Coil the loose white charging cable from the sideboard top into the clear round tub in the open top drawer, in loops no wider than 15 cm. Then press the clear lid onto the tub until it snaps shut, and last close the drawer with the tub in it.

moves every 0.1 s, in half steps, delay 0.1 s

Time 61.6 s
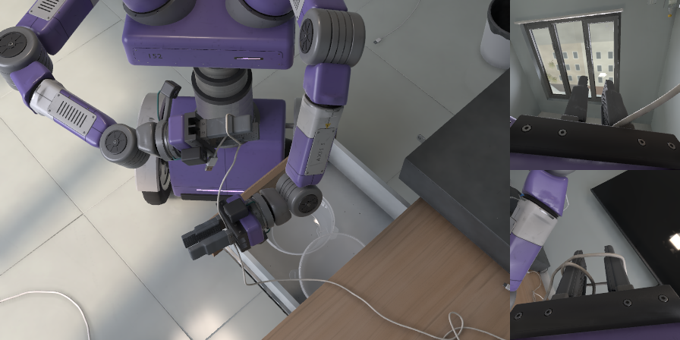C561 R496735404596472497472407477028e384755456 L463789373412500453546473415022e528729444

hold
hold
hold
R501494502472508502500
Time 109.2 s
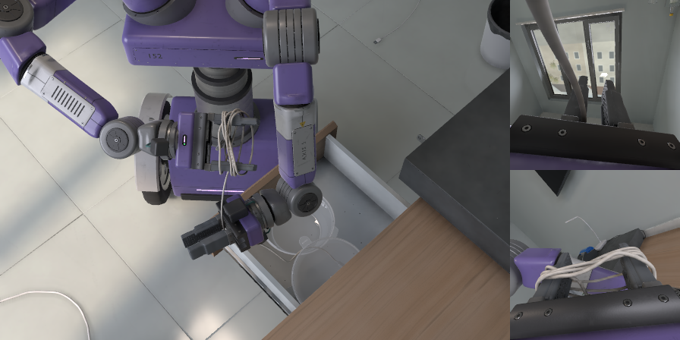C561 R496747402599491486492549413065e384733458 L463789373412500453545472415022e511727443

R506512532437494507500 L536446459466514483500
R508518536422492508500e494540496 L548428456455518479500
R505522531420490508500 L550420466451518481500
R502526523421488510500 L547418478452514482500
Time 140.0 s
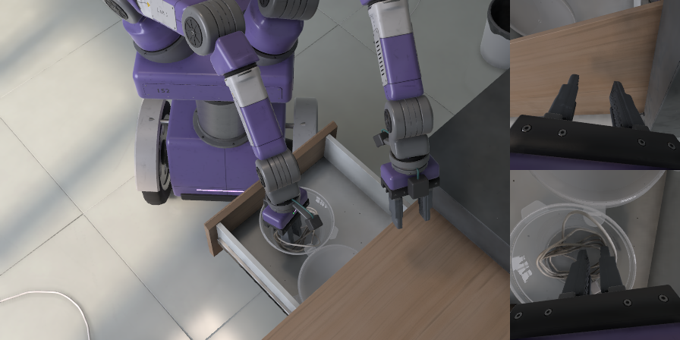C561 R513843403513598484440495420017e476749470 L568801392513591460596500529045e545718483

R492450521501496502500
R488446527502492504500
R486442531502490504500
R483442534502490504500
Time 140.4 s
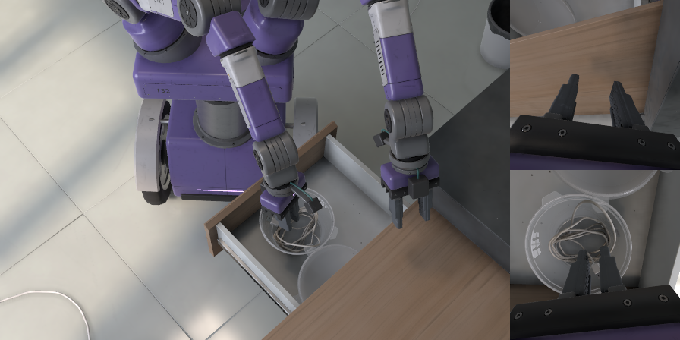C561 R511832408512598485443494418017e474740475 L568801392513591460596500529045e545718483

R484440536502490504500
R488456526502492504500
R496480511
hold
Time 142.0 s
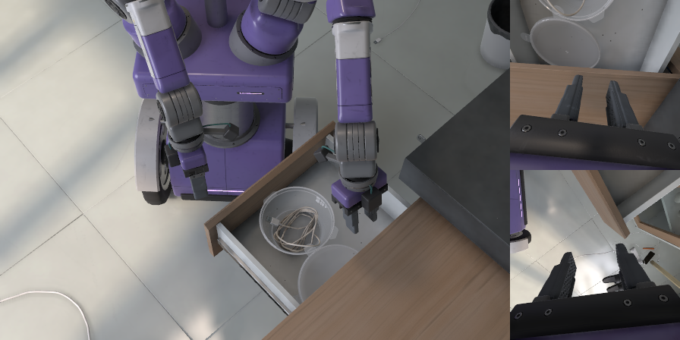C561 R460817422504598482536482409064e438712486 L544808395512598482581501558035e534719474

R381512500494444525500 L439530506511476510500
R381512500494444525500 L441530505511476510500
R382512502492442526500 L442532507510474511500
R382512502492442526500 L439532506510474513500
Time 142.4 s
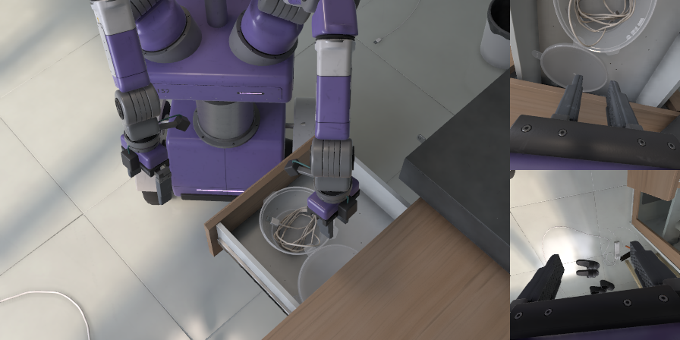C561 R435819421495597476573487433094e427710487 L531815396507599492569501572035e529722468

R384510501494444525500 L439530506512474512500
R392510499495448522500 L443528505511478510500
R432506501496466515500 L464518503505486506500
R477502502
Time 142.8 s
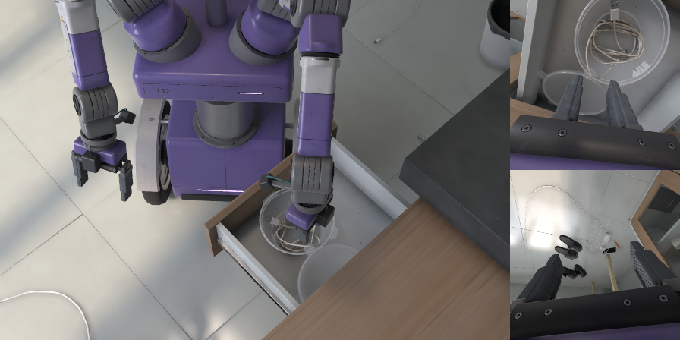C561 R411821421490594468594499467094e415710489 L519821397500600500555500583035e524726463

R500498500
hold
hold
L500500500
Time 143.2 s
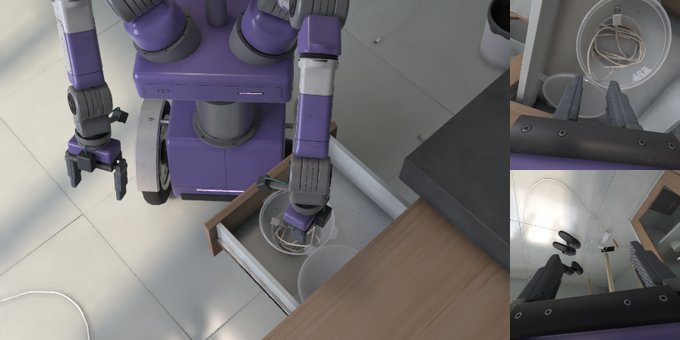C561 R410821421490594467595500469094e414709490 L519821397500600500554500584035e524726462

hold
hold
L490514498502488499487
L483528497502474499500
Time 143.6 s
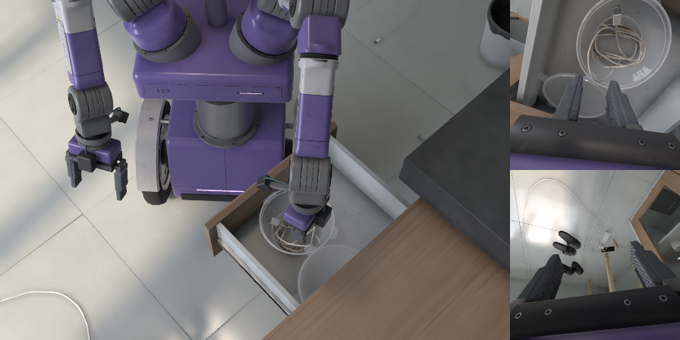C561 R410821422490594467595500469094e414709490 L518822397500600500552500586035e523727462

L478534495500468500500
L480532496500470500500
L484532499500478500500
L490530498500484500500
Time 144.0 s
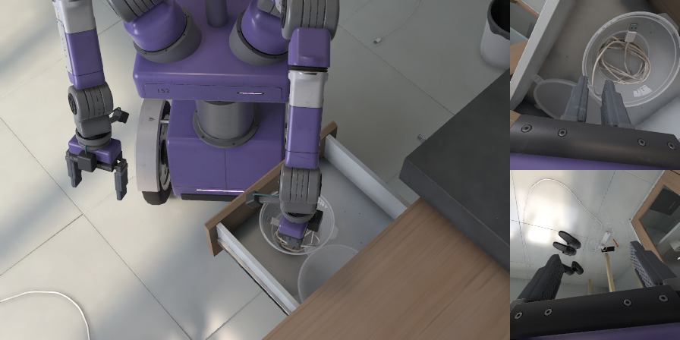C561 R410821421490594467595500469094e414710490 L514829396500600501534499594022e520729459

L493526499
L497522499
L498522501
L498520501
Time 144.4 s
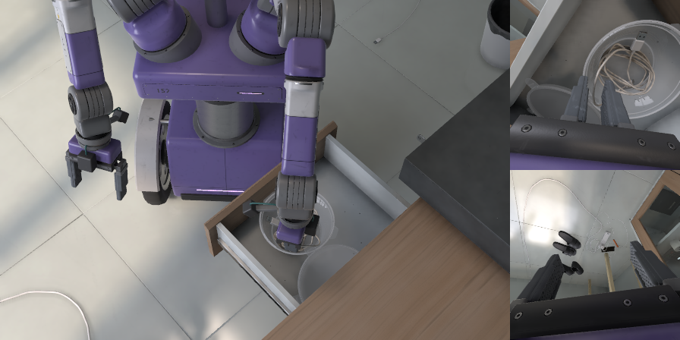C561 R410821421490594467595500469094e414710490 L513835396500600501529499596022e518733456

L500512500
hold
L500502500
hold
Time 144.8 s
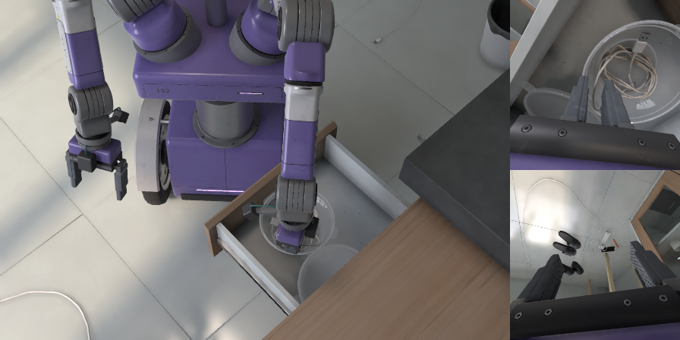C561 R410821421490594467595500469094e414710490 L513836396500600501529499596022e518733456

L500500500500500500478
hold
L500500500
hold
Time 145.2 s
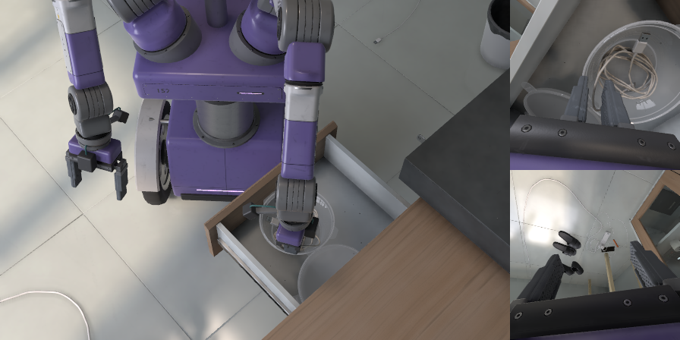C561 R410821421490594467595500469094e414710490 L513836396500600501529499596022e518733456

hold
hold
hold
hold
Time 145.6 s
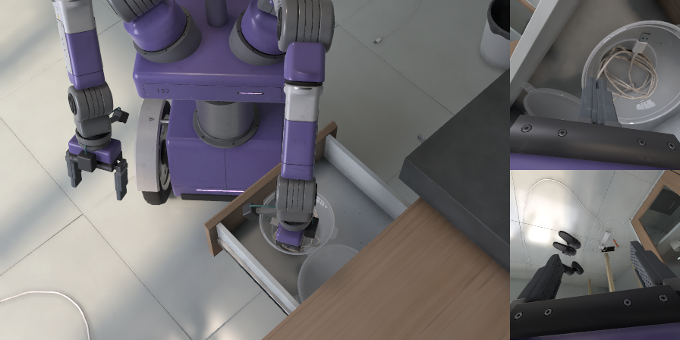C561 R410821421490594467595500469094e414710490 L513837396500600501529500596001e518733456

L496500511
L492502521
L491504524
L492508521
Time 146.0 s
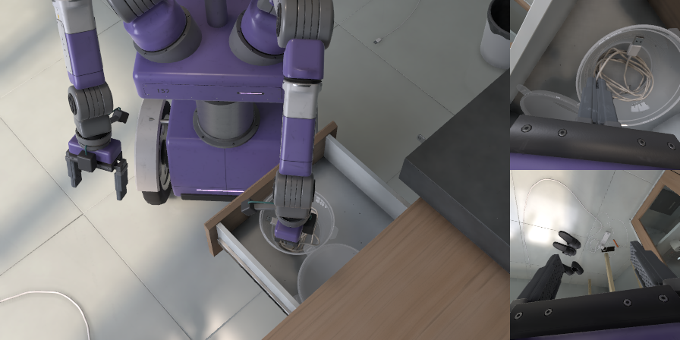C561 R410821421490594467595500469094e414710490 L512837399500600500530500596001e517732457

L496518515
L497526508
L498532505
L498530505500500500514
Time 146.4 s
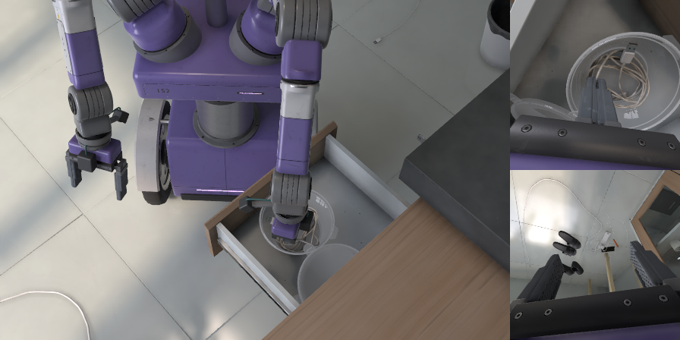C561 R410821421490594467595500469094e414710490 L511841401500600501530499596001e517732457

L499520503
hold
hold
hold
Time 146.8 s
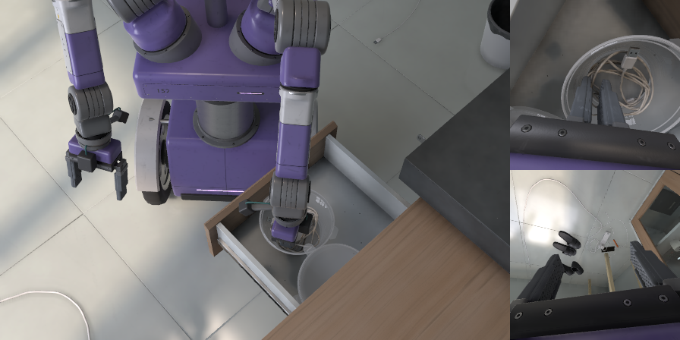C561 R410821421490594467595500469094e414710490 L511845402500600501530499596015e516734455

hold
L500496500
L501482502
L502466504500500500520
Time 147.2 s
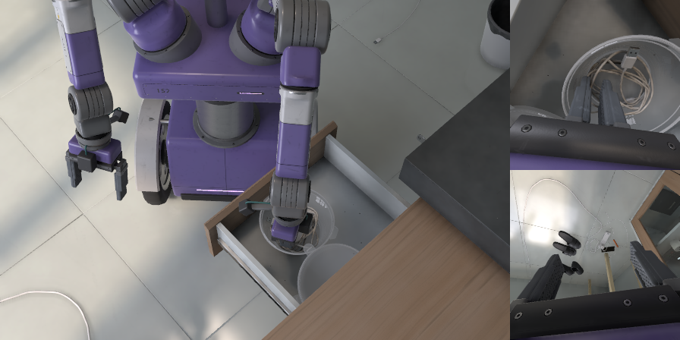C561 R410821421490594467595500469094e414710490 L511844402500600501530499596015e516734455

L503462503500504500500
L504464500500510500500
L507472497500520500500
L512478492500530500500
